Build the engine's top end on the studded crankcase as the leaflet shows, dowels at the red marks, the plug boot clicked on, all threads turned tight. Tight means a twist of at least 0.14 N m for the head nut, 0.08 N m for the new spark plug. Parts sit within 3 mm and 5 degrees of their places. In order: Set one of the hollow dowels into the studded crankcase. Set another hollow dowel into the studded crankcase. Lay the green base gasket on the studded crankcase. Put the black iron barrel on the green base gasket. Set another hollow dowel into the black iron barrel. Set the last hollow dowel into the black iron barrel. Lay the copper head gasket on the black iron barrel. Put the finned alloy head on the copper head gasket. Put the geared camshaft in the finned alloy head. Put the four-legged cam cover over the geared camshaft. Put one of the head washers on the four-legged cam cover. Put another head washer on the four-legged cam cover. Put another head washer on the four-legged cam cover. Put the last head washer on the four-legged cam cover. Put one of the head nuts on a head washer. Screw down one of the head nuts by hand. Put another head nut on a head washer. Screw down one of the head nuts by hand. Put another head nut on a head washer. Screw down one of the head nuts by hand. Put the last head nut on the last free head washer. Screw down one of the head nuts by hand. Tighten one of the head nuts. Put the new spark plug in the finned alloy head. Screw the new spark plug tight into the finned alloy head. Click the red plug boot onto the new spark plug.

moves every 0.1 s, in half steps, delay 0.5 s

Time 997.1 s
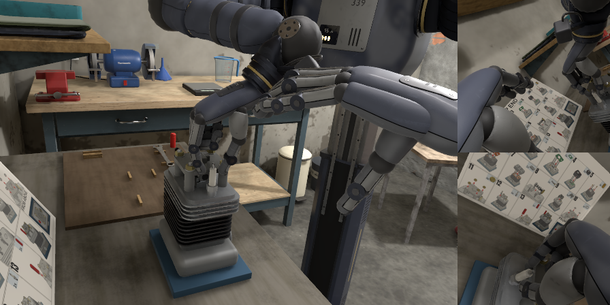C522 R499553377494600499402494479009t515530624i515563625m507544570r490541564l478540557e473497442 L524529334449576540560565453096t515512623i521394624m504393625r487393621l472397603e613525355

R497494501500444500500t501507498i501494498m499500500r500500499e461474536
R497494501500424500500t501514496i502487496m500500497r500500497l500500498
R499496504500410500500t500501500i499500500m500500501r500499500l500500501
R497498503500402500500t500502500i499501501m500500499r500500499l500500499e441482580
R497500501501400498500t499492502i498509503m500500502r500500502l500500501e448476580
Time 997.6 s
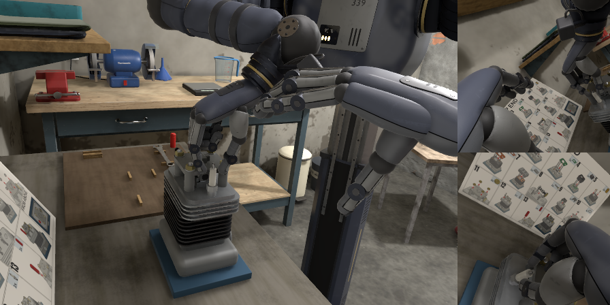C522 R499553376494600498403494475008t515531624i516563625m506544573r490540566l479539559e472496443 L524529333449576540560565453096t515512623i521394624m504393625r487393621l472397603e613525355

R498500499499402497500t499492502i499505502
R498500499499412497500t499493501e471474554
R498500499499422497500t500498500e486460531 Le501496498
R500500500499430497500t500501500
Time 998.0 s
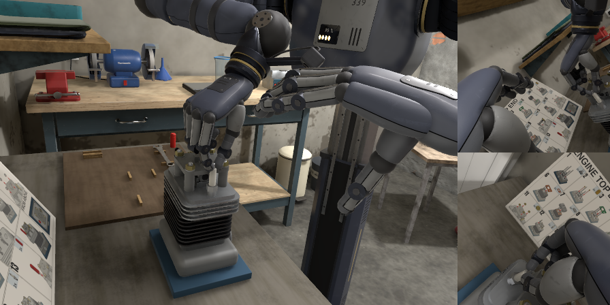C522 R499552376495600496429494430000t516538623i517556623m506544572r490540564l479539558e463491453 L524529334449576540560565453096t515512623i521394624m504393625r487393621l472397603e613525355

R498498499499438497500
R497498497498444499500t500501500
R497498497498448499500e497532503
R499500497500444500500e500570500 Le497504501
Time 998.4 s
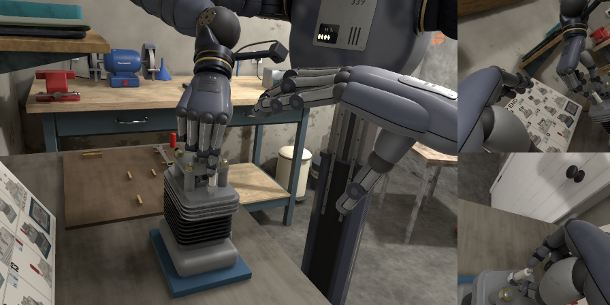C522 R499552377499600495493495400009t515530625i515563626m506544574r490540566l479539559e454486467 L523529334449576540560565453096t515512623i521394624m504393625r487393621l472397603e613525355

R500500500500434500500e509596492
R500500500500426500500e520592477
R498500499500418500500
R501502498500408500500
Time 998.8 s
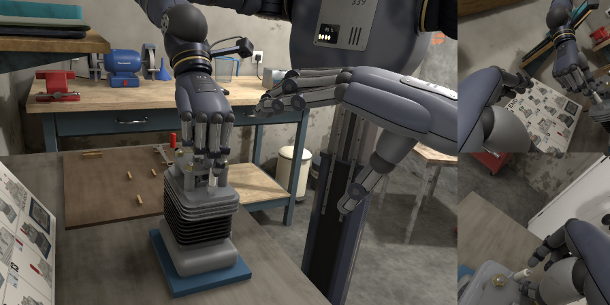C522 R499552376502600495544494410008t515531625i515563626m506544574r490540566l479539559e454481469 L524529334449576540560565453096t515512623i521394624m504393625r487393621l472397603e613525355

R503500497500404500500
R504500499500408500500
R504500499500426500500e559484426
R502498501501448503500
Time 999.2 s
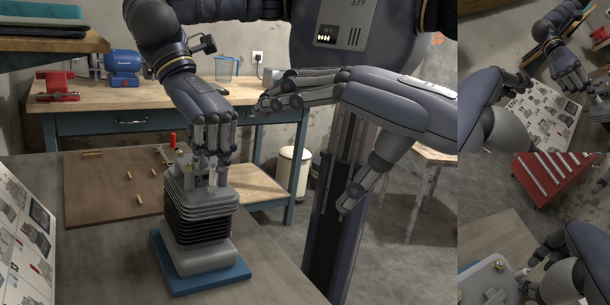C522 R499552376505600497582494443008t515531625i515563626m506544574r490540566l479539559e455498467 L523529334449576540560565453096t515512623i521394624m504393625r487393621l472397603e613525355

R500500500505470506500t500498500i500501500
R500508500508488509500t500500499i500499500
R501510498511496512500t500498500i500502500
R501510496515500513500t500501500i500500499
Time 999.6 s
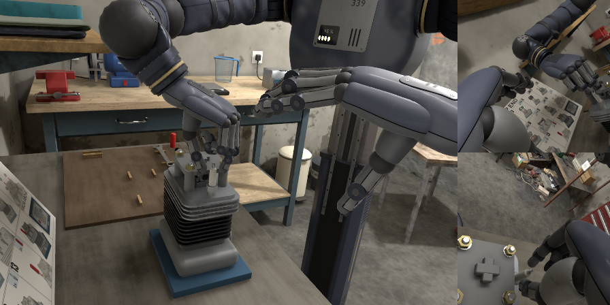C522 R499552376507600500599493507008t515531625i515563626m506544574r490540566l479539559e467502450 L524529333449576540560565453096t515512623i521394624m504393625r487393621l472397603e613525355

R501512496515500513500t500497500i500503499
R503514497513498512500t500498500i500503500
R503518499512498510500
R503520499510500509500
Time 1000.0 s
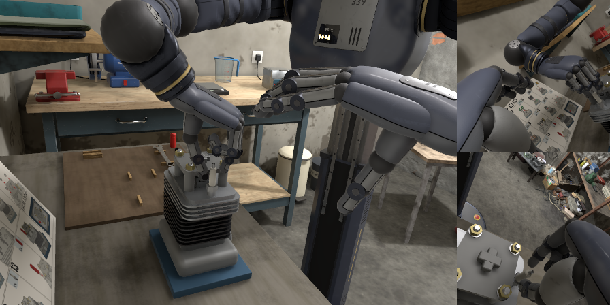C522 R499553376503600505597496526008t515530624i515563626m506544574r490540566l479539559e474500441 L524529334449576540560565453096t515512623i521394624m504393625r487393621l472397603e613525355

R500522500508500509500
R500520500506500506500
R500516500505500504500
hold
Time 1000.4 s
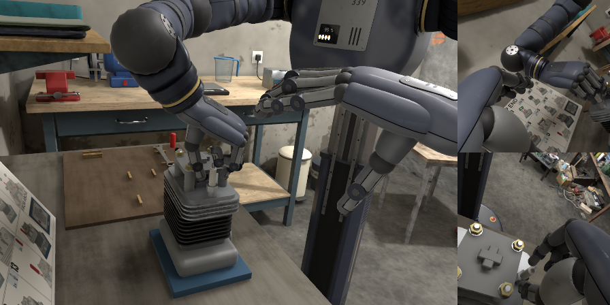C522 R500556376494599516596501526012t515528624i516566625m506544574r490540566l479539559e481499436 L524529333449576540560565453096t515512623i521394624m504393625r487393621l472397603e613525355

hold
hold
Ri499500500
hold
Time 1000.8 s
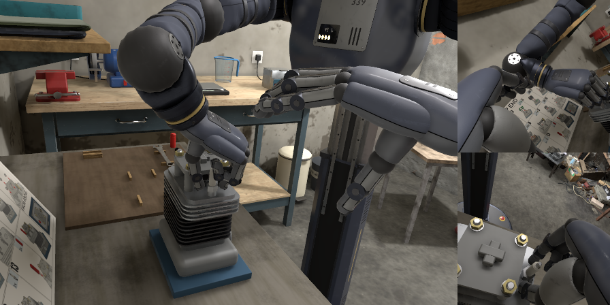C522 R499560376489597522596505526012t515528624i516566625m506544574r490540566l479539559e488500432 L524529334449576540560565453096t515512623i521394624m504393625r487393621l472397603e613525355

R500500500500502500500t500505500i500496500
Ri500495500
Rt500505500i500494500
Rt500504500i500494500
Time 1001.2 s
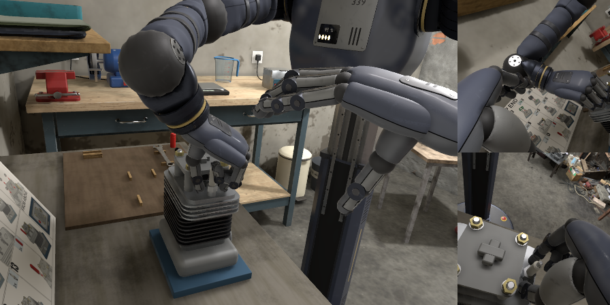C522 R499561376489597522596505527012t515528624i516566625m506544574r490540566l479539559e489501431 L524529334449576540560565453096t515512623i521394624m504393625r487393621l472397603e613525355

Rt500501500i500498500
Rt501513496i502486495m500500499r500500498l500500499
R498500499499504502500t503526489i505474488m500500497r500500497l501500497
R499500497500520500500t504530486i506471485
R497500497500534500500t503528487i505472486m500500497r500500497l501501497e464498522
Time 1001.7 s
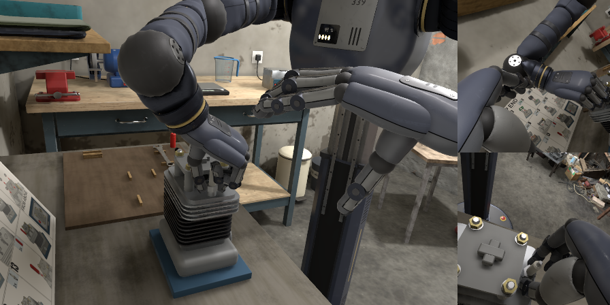C522 R499561376489597522597505526006t515532624i515562626m506544574r490540566l479539559e489501431 L524529334449576540560565453096t515512623i521394624m504393625r487393621l472397603e613525355

R497498497498526499500t504530487i506471486m500500497r500500497
Rt505530486i506470485m500500497r500500497l500500498
Rt506529487i505470485m500500497r500500497l500500498
Rt506528488i506472486m500500497l500500498
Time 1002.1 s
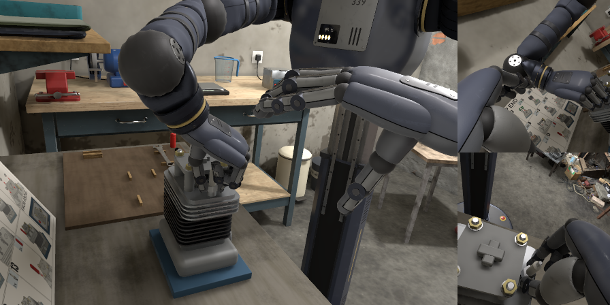C522 R500561376489597522597505525003t515534624i516560626m506544574r490540565l478539559e488501431 L524529334449576540560565453096t515512623i521394624m504393625r487393621l472397603e613525355

R499500496500502500500t506526489i505474488m500500497r500501497l500501498
R497500495500514500500t506525490i505475489m500500497l500501498
R497500495500524500500t506524490m500500497
R497500495500518500500t505523491i504476490r500501499l500501499
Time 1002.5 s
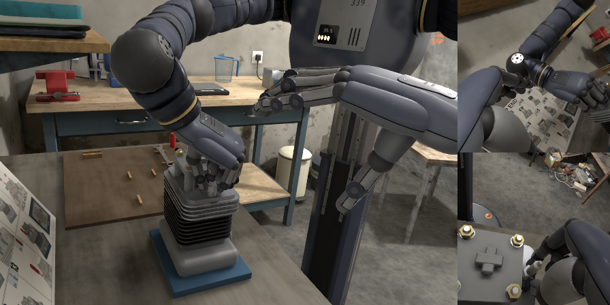C522 R499561376493597524600505508002t513535624i516559625m506544569r490540561l479540555e483501435 L523529334449576540560565453096t515512623i521394624m504393625r487393621l472397603e613525355

Rt506523491i504477490m500501498l500501499
Rt507522492r499501499
Rt506521492r499501499
hold
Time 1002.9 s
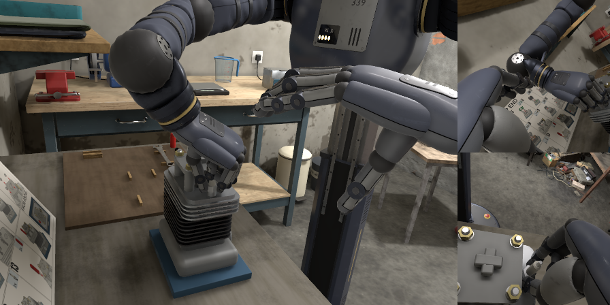C522 R499561376494597524600505504002t514535624i516559625m506544565r490540558l479541552e482501436 L524529334449576540560565453096t515512623i521394624m504393625r487393621l472397603e613525355

Rr500502499
Rt502511497i498486495r500501500
Rt501500500i500499500r500499500
Rt500498500i500501500
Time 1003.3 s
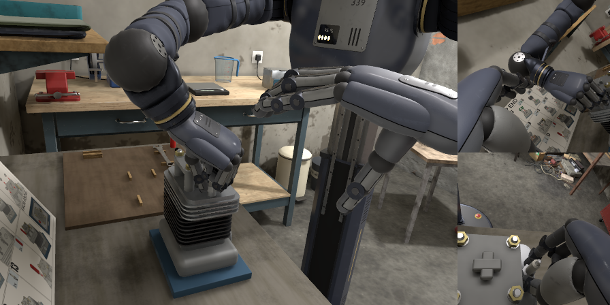C522 R499561375496597525600505496002t515535624i521559626m506545563r490541557l478542551e480502437 L524529334449576540560565453096t515512623i521394624m504393625r487393621l472397603e613525355

Rt500498500i501503500
Rt501497500i501503500
Ri501503500
Rt500497500i500502500m500500501r500500501l500500501
Ri497501499m500499505r500499504l500499501
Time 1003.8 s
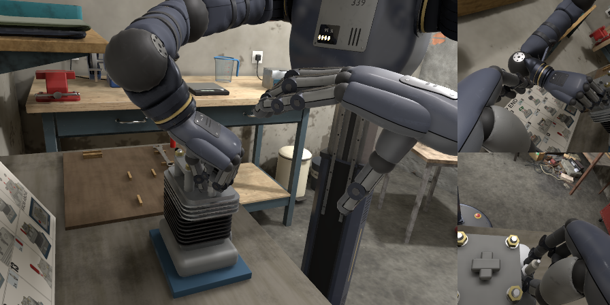C522 R499561375496597525600505496003t515534624i520560626m506545563r490542556l478542551e480502437 L524529334449576540560565453096t515512623i521394624m504393625r487393621l472397603e613525355

Ri495500499m500499506r500499503l501498505
Rm500500506r500499506l500499503
Ri497500500m500500506l501499506
Ri498500500m500499505r500499503
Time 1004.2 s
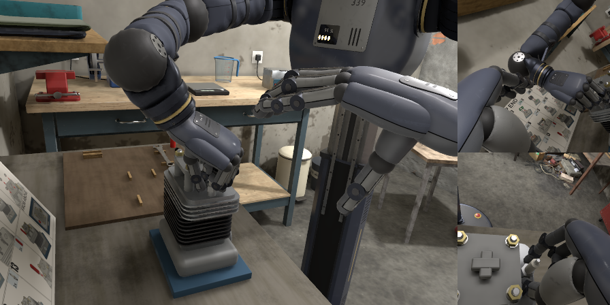C522 R499561375496597525600505496008t516532624i522563626m506545563r490541556l478542551e480501437 L524529334449576540560565453096t515512623i521394624m504393625r487393621l472397603e613525355

Rm500500502r500500502l501499504
R501500503500498500500i499500500m500500502r500500502
R501500503500492500500
R499500502499488502500t500499500r500501502
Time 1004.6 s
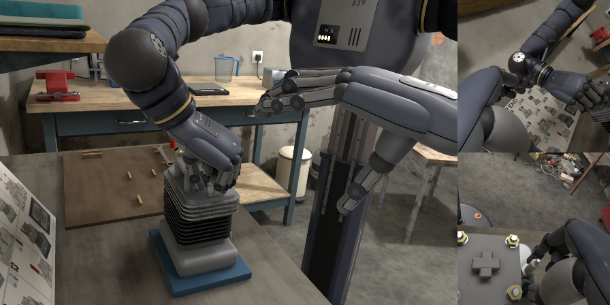C522 R499561375496597525600505496010t515529624i517565625m506544569r490540560l478540555e480501437 L524529334449576540560565453096t515512623i521394624m504393625r487393621l472397603e613525355

R502498501499486502500
R501498503500486500500r500500501
R499500502500488500500
R499500502500488500500i500501500
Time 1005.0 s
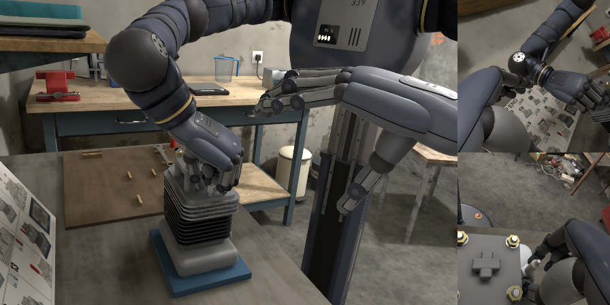C522 R499561375496597525600505497010t515529624i516565625m506544573r490540564l479539559e480501437 L524529334449576540560565453096t515512623i521394624m504393625r487393621l472397603e613525355

R501498503500486500500
R501498503500486500500
R502500501500488500500
R500500500500492500500t500504500i500495500
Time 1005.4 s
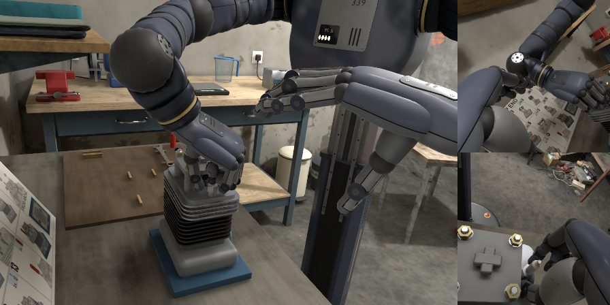C522 R499561375493597524600505507011t515528624i515565625m506544574r490540566l479539560e483501435 L524529334449576540560565453096t515512623i521394624m504393625r487393621l472397603e613525355

hold
Rt500504500i500495500
Rt500503501i500499500
Rt500503500
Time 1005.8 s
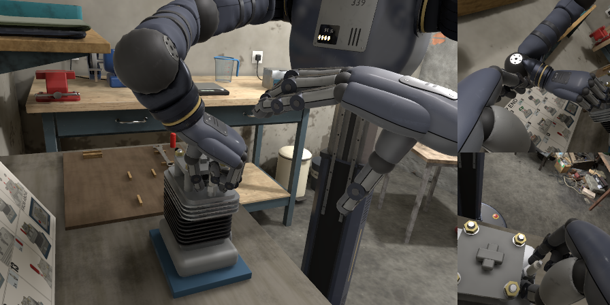C522 R499560376491597523598505517011t515528624i515566626m506544574r490540566l479539560e485501433 L524529334449576540560565453096t515512623i521394624m504393625r487393621l472397603e613525355

Rt499500500i500497499
Rt501513496i503484495m500500498r500500498l500500499
Rt502525489i505472488m500500497r500500497l500500497
Rt504533483i507465481m500500497r500500497l501500497
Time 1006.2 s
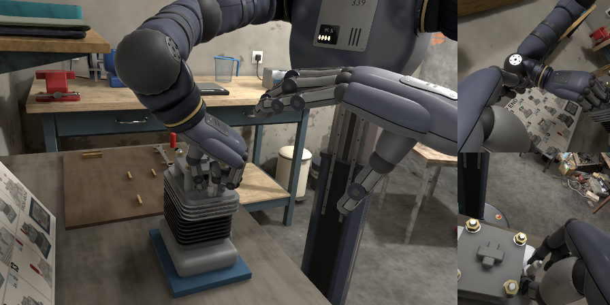C522 R499561376490597523598505520006t515532624i515562626m506544574r490540566l479539560e487501432 L524529334449576540560565453096t515512623i521394624m504393625r487393621l472397603e613525355

R499500502t504532484i506467482m500500497r500500497
R500500500500510500500i506466483m500500497r500500497l501501497
R499500497500528500500m500500497r500500497
R497500497500530500500t504531486i506468484m500500497r500500497l500500498
R499500497500516500500t504528487i505471485m500500497r500500497l500500498
R499500496t505524490i504474488m500500497l500500498
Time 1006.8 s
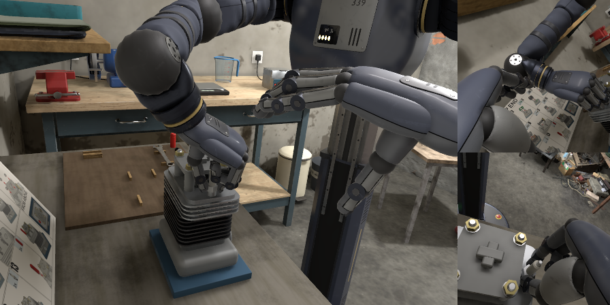C522 R499561376490597523598505520002t515535624i516560625m506544571r490540563l479539557e487501432 L524529333449576540560565453096t515512623i521394624m504393625r487393621l472397603e613525355

Rt505521492i503477490m500500497r500501498l500501498
Rt505520493i503478491m500500497
Rt502510497i499488496m500500499
R499500502500500500500t497500500i494498499m500500502r500499501l500499501
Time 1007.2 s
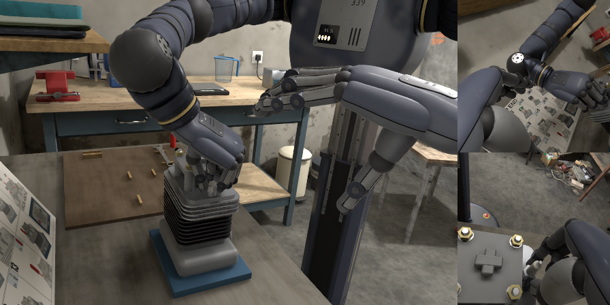C522 R499561376494597524600505504002t514535624i516559626m507544567r490540560l479540554e482502435 L524529334449576540560565453096t515512623i521394624m504393625r487393621l472397603e613525355

Rt497499500i496501500
Rt498498500i499503500
Rt500497499i499504499
Rt500496499i498504499m500500502r500500502l501500502
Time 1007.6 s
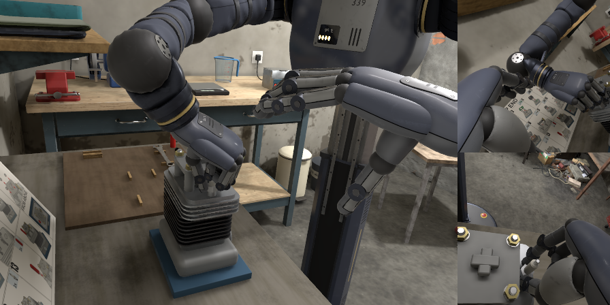C522 R499561375494597524600505503002t517535624i524559626m507544564r490540558l479540552e482502435 L524529333449576540560565453096t515512623i521394624m504393625r487393621l472397603e613525355

Rt501497500i498503499m500499505r500500503l501499502
Ri498501500m500500506l500500505
Rm500500502r500500502
R499498502m500500502r500500502
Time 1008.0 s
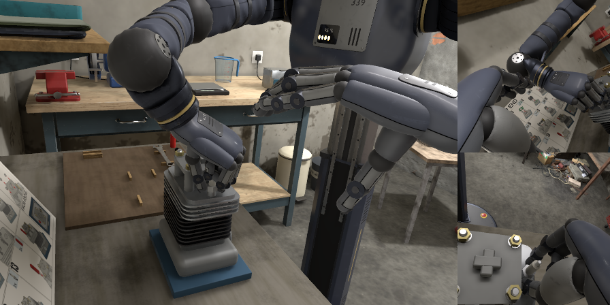C522 R499561375494597524600505503005t514532624i518562626m507544566r491539559l478539553e482502436 L524529334449576540560565453096t515512623i521394624m504393625r487393621l472397603e613525355

Rm500500502r500500502l500500502
Rr500500502
R500500500m499500502
R499500502500502500500r500500502
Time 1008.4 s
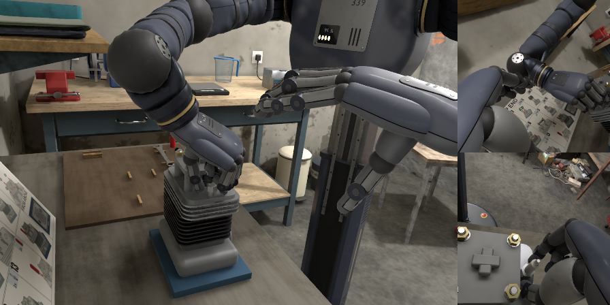C522 R499561375494597524600505503011t515529624i515566625m507544571r491539561l479539557e482502435 L524529334449576540560565453096t515512623i521394624m504393625r487393621l472397603e613525355

R501500503500506500500m500500501e489492509
R499500504500510500500r499501501
R497498503500510500500
R499498502498508499500
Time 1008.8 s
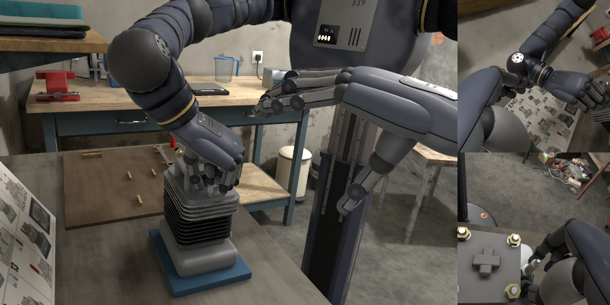C522 R499561375494597524600505503011t515529624i515565625m507544573r491539564l478539559e482502436 L524529333449576540560565453096t515512623i521394624m504393625r487393621l472397603e613525355

hold
hold
hold
Rt500504500i500495500
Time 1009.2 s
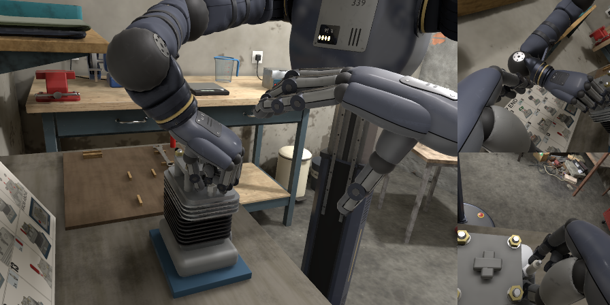C522 R499561376495597525600505498011t515529624i515565625m506543574r490540565l478539559e480501437 L524529334449576540560565453096t515512623i521394624m504393625r487393621l472397603e613525355

hold
Ri500495500
Rt500503501i500499500
Rt500503500
Rt501506498i501491497
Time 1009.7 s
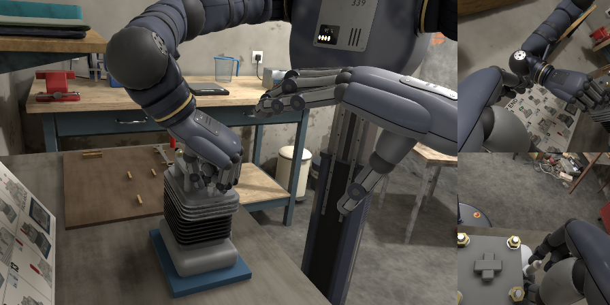C522 R499560376496597524600505496010t514529624i515565625m507543574r490540566l478539559e478501438 L524529333449576540560565453096t515512623i521394624m504393625r487393621l472397603e613525355

Rt502519492i504477491m500500497r500501498l501500498
Rt504530485i507466483r500500497
Rt505533484i507465481m500500497l501501497
Rt505533484i507465481m500500497r500500497
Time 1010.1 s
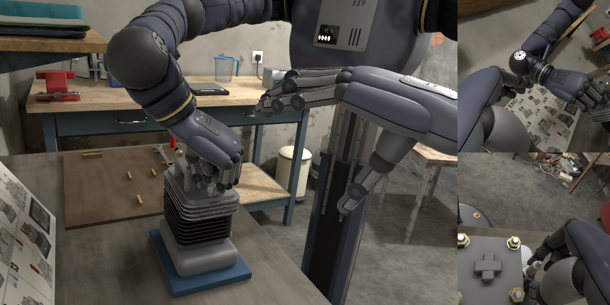C522 R499560376496597524600505496005t514533625i515562626m507543574r490540566l478539559e478501438 L524529334449576540560565453096t515512623i521394624m504393625r487393621l472397603e613525355

Rm500500497r500500497l501500498
Rm500500497l500500498
Rt506532484i506467482m500500497r500500497l500500498
R498500499500502500500t506530486i506468484m500500497l500500498
R499500497500508500500t506529487i506469485m500500497r500501497l500501498
R499500497500510500500
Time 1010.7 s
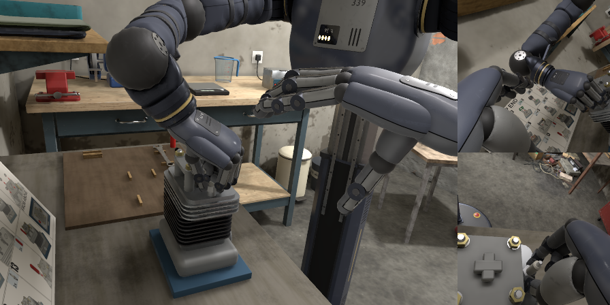C522 R499561376496597524600505496002t514535623i516560625m507544570r490540562l479540556e478501438 L524529334449576540560565453096t515512623i521394624m504393625r487393621l472397603e613525355

Rt505527488i506471486m500501497l500501498
Rt505526489i505472487r500501499
Rt505524490i505474488l500501499
Rt505523490r500501499
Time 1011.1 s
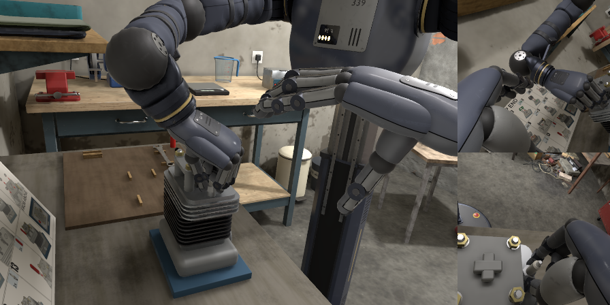C522 R499561376497597524600505494002t514535623i516560625m507544566r490540559l479540553e478501438 L524529334449576540560565453096t515512623i521394624m504393625r487393621l472397603e613525355

Rt502512496i501487495
Rt499500500i499500500r500499500l500499500
Rt500499500i500501500
Rt500498500i500502500
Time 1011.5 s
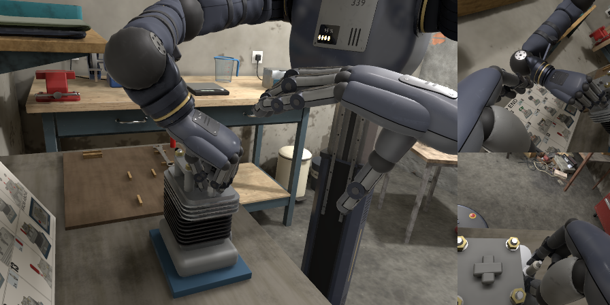C522 R499561376498597524599505491002t514535624i516560625m507545563r490541557l478541551e477501439 L524529334449576540560565453096t515512623i521394624m504393625r487393621l472397603e613525355

Rt500497500i500503500
hold
Rt500498500i500502500
Rt500498500m500500502r500500502l501500501
Rt501499500m500499505r500500504
Ri499500500m500498508r500499503l501499505
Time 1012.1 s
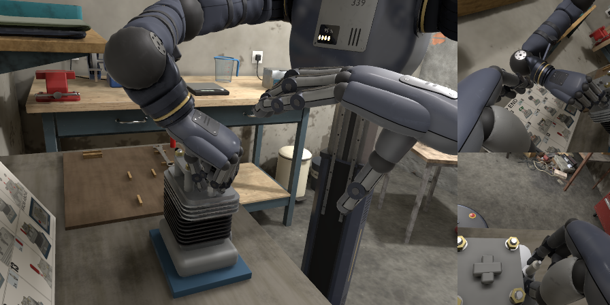C522 R499561375498597524599505491006t514532624i516562626m507545563r490541557l478541551e477501439 L524529334449576540560565453096t515512623i521394624m504393625r487393621l472397603e613525355

Rm499499507r500500506l500499504
Rm499501504
Rm500500502l500500502
R500498500500498500500m500500502r500500502
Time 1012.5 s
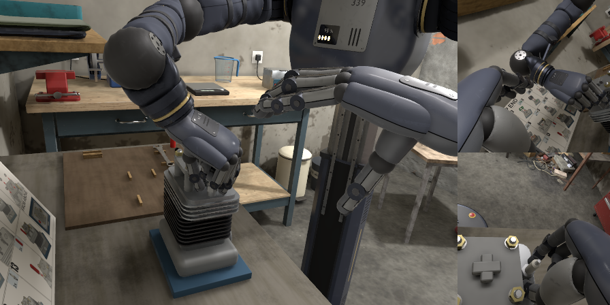C522 R499561375498597524599505491010t514530624i516565626m507545564r490541558l478541552e477501439 L524529334449576540560565453096t515512623i521394624m504393625r487393621l472397603e613525355

R499498502500494500500m500500502l500500502
R501496503500490500500t500499501r500500501
R502494501500488500500m500500501
R502494501500488500500m500500501r500500501l501500501
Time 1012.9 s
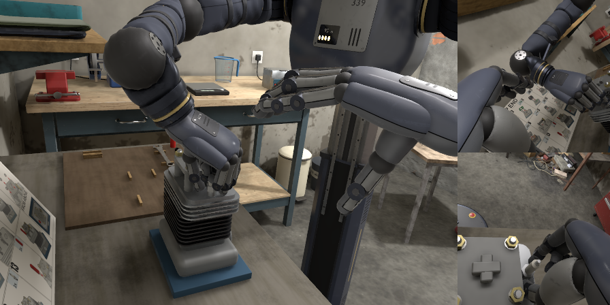C522 R499561375498597524599505491010t514529624i515566626m506544571r490540564l478540556e477501439 L524529334449576540560565453096t515512623i521394624m504393625r487393621l472397603e613525355

R501494503500488500500
R499494502500488500500t501499500
R499492502500488500500l500499501
R502484501499486502500
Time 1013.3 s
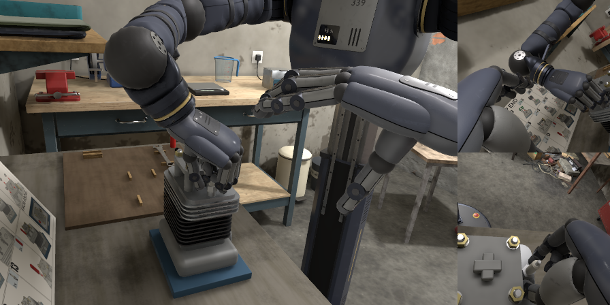C522 R499560376496597524600505496011t514529624i515565626m506543573r490540565l478540558e478501438 L524529334449576540560565453096t515512623i521394624m504393625r487393621l472397603e613525355

R502472501499484502500
R501464503499480502500
R501462504499476504500
R499466504496476505500
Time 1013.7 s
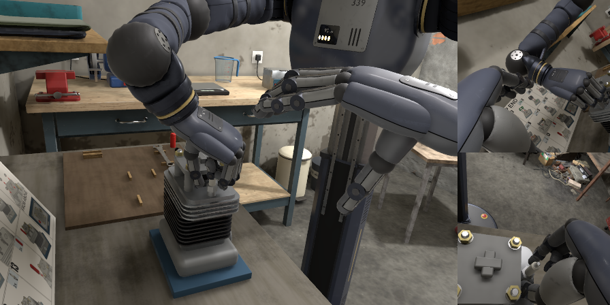C522 R499559376494597524600505505011t515528625i515565626m506543574r490540566l479540559e481500436 L524529334449576540560565453096t515512623i521394624m504393625r487393621l472397603e613525355

R499474504496480505500
R499484504497486503500
R499494502499494502500
hold
